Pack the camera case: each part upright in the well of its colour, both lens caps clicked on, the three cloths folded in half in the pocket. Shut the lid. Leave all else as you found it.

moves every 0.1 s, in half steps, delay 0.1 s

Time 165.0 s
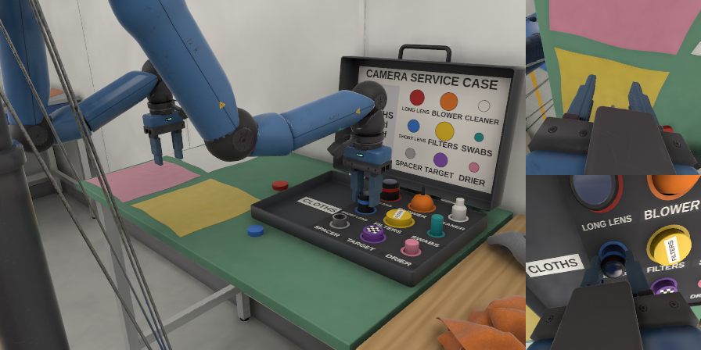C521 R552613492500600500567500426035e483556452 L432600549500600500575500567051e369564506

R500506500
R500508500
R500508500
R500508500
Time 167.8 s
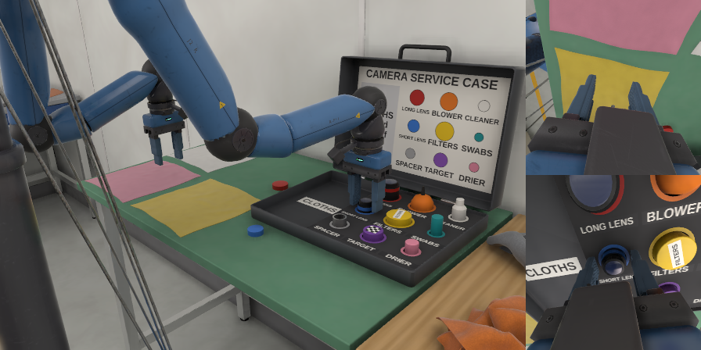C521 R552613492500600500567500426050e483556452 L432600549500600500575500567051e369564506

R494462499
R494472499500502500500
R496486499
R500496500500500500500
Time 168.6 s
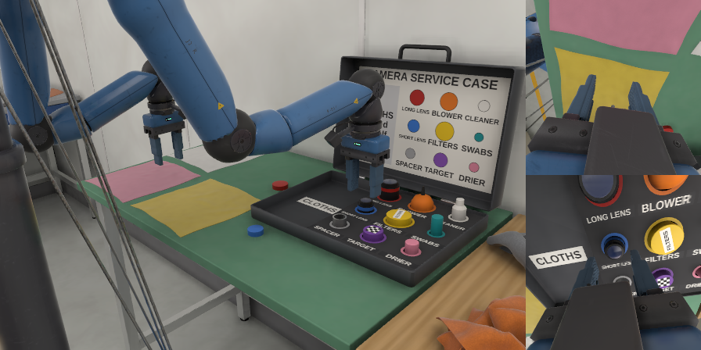C521 R550606492500600500567500426050e482556451 L433600549500600500575500567051e369564506

R458500496
R433500492
R414500488500500500503
R406500487
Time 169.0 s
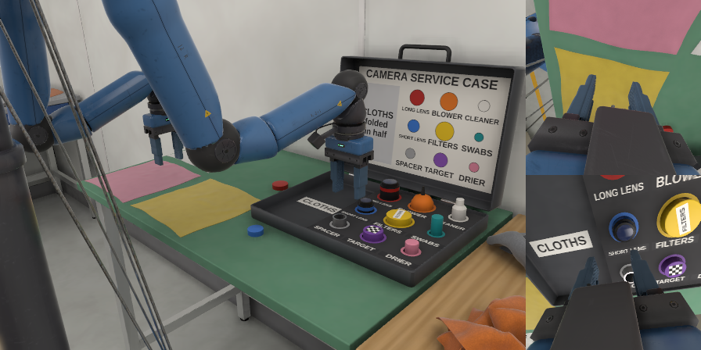C521 R537606490500600500567500426050e471561447 L433600549500600500575500567051e369564506

R406500487500500500504
R406502489
R408506489
R408510489
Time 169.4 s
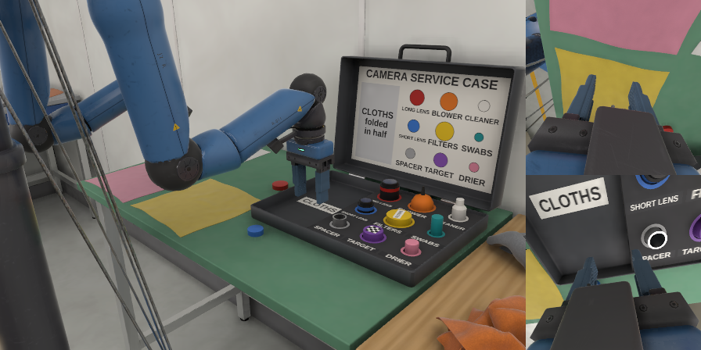C521 R516606488501600500567499426054e456564437 L432600549500600500575500567051e369564506

R408516487
R410522486
R414524488500498502500
R429520491
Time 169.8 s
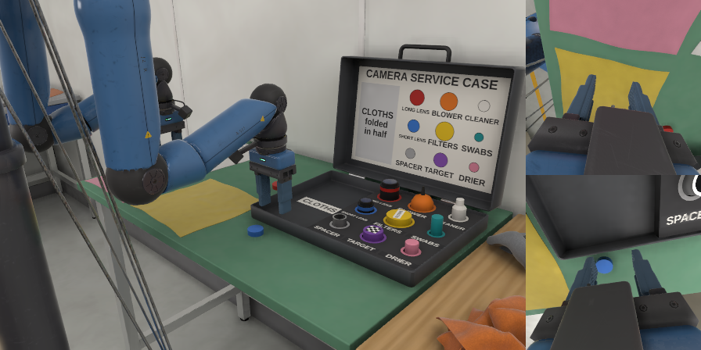C521 R497610485501600500567499426054e444564425 L432600549500600500575500567051e369564506

R450516493
R475508497
hold
hold
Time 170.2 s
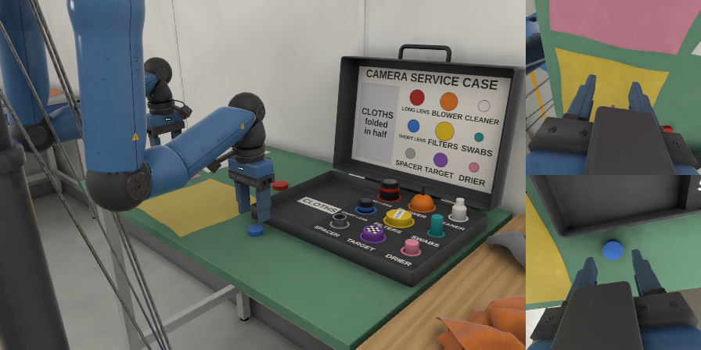C521 R490612484500600500567500426054e441563421 L432600549500600500575500567051e369564506

hold
R500510500500500500497
R500522500500502500496
R500532500
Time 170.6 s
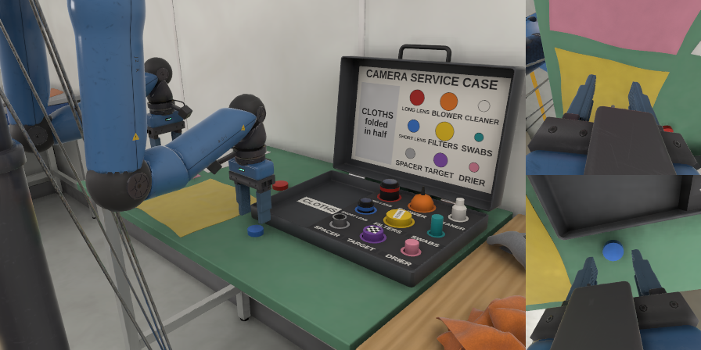C521 R490615484500600500567500426054e441563421 L432600549500600500575500567051e369564506

R500536502
R500534500
R500524500
R500512500
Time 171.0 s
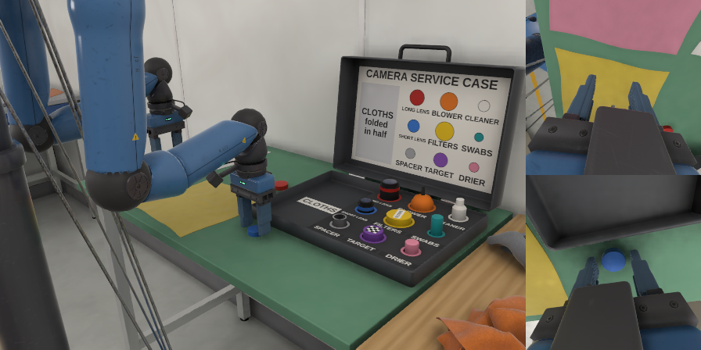C521 R490622484500600500567500426050e441563420 L432600549500600500575500567051e369564506

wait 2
R500498500500500500460
R500500500500500500460
R500500500500500500460
hold
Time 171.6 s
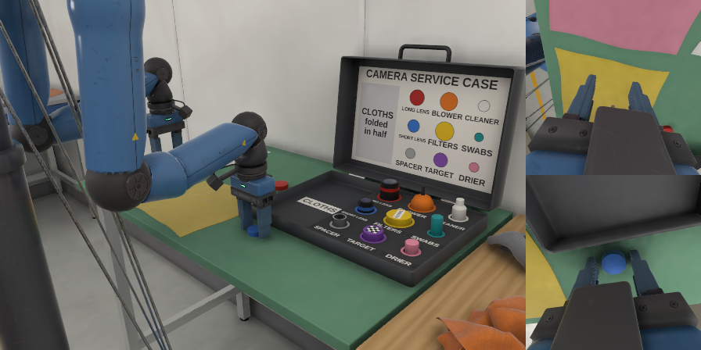C521 R490622484500600500567500426048e441563420 L432600549500600500575500567051e369564506

R500498500500500500460
R500498500500500500465
R500500500
hold
hold
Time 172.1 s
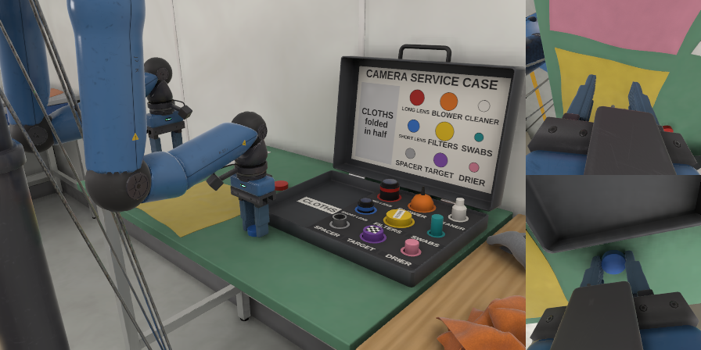C521 R490622484500600500567500426035e441563420 L432600549500600500575500567051e369564506

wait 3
R500480500
R504458499
R521442502
R542436506498498502500
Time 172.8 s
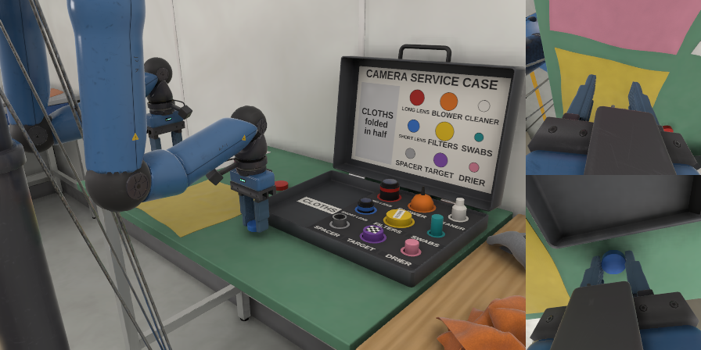C521 R491616484500600500567500426035e442563422 L432600549500600500575500567051e369564506

R563452513
R581476517
R591488518
R591490520500500498500
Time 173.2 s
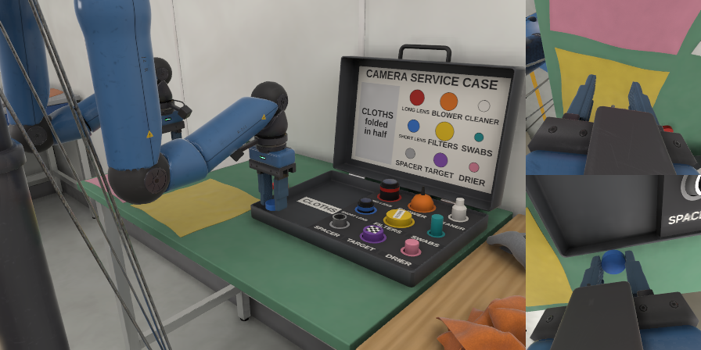C521 R508607488499600500568501426035e452564434 L432600549500600500575500567051e369564506

R589488518
R589488518
R590490516
R590492514
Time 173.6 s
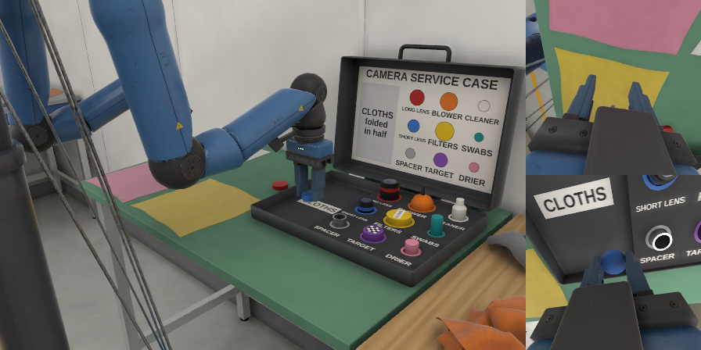C521 R526605491499600500568500426035e466562445 L432600549500600500575500567051e369563506

R591494507
R587494500
R572496495
R552498494
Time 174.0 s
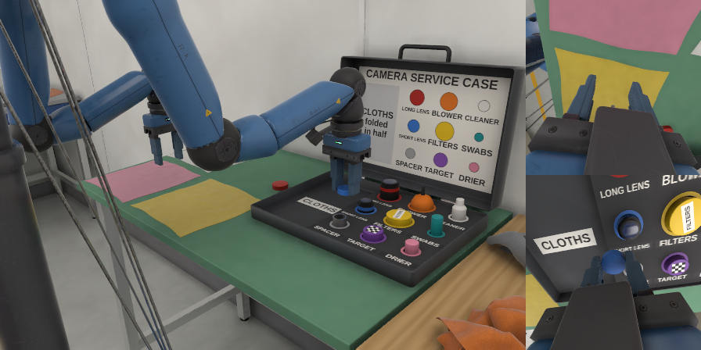C521 R545604492499600500567500426035e480557451 L433600549500600500575500567051e369563506

R526498495
R506498499
hold
hold
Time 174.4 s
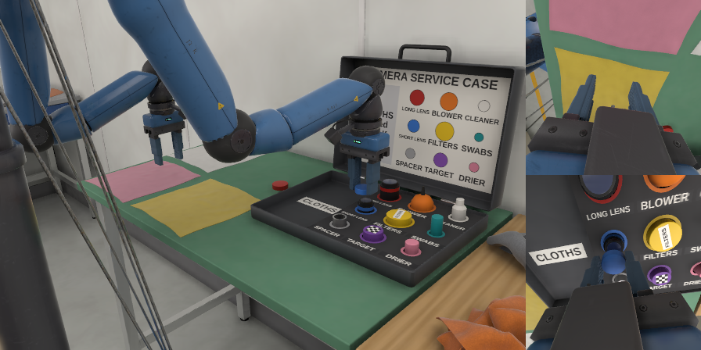C521 R550604492500600500568500426035e482556451 L432600549500600500575500567051e369564506

hold
hold
R502504502
R507510503
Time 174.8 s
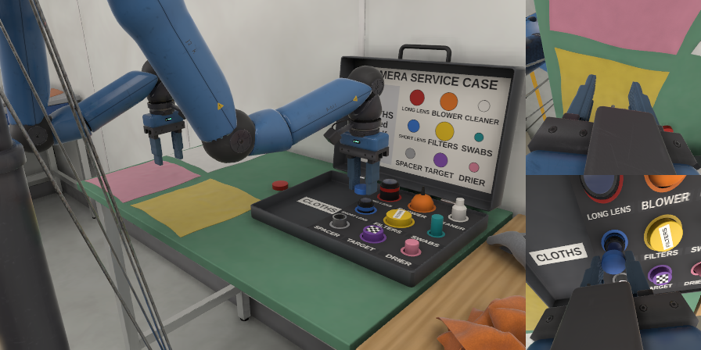C521 R550605492500600500568500426035e483556452 L432600549500600500575500567051e369564506

R509514502502502500500
R509518502
R507516503
R504512501500500498500
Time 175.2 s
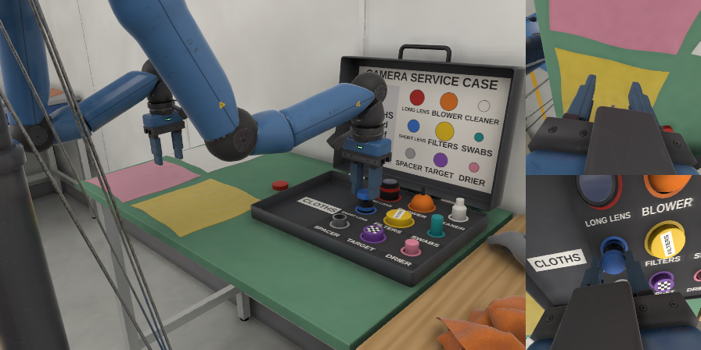C521 R552608493500600500567501426035e484556452 L432600549500600500575500567051e369564506

R500506500
R498502498
hold
hold
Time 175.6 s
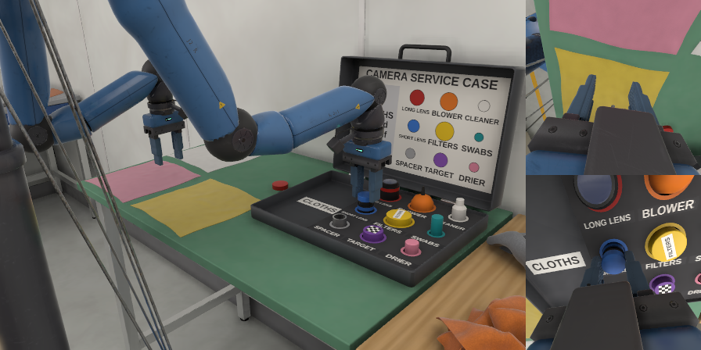C521 R552609492500600500567500426035e483556452 L432600549500600500575500567051e369564506

R500500500
R500502500
R500504500
R500504500
R500504500
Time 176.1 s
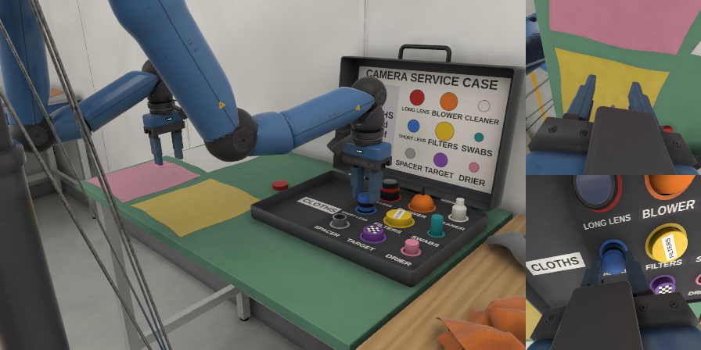C521 R552610492500600500567500426035e483556452 L432600549500600500575500567051e369564506

R500506500
R500506500
R500504500500500502500
R500504500
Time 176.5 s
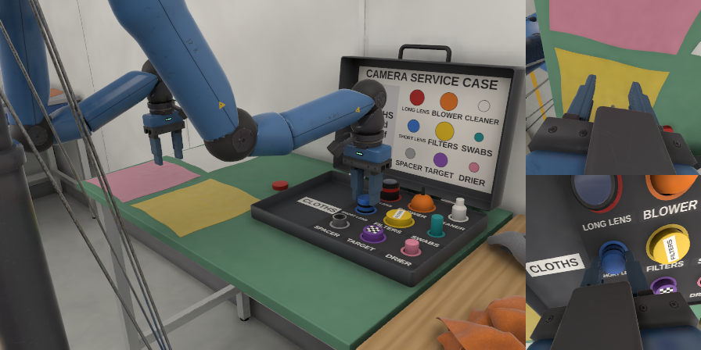C521 R552611492500600500567500426035e483556452 L432600549500600500575500567051e369563506

R500506500
R500508500
hold
hold
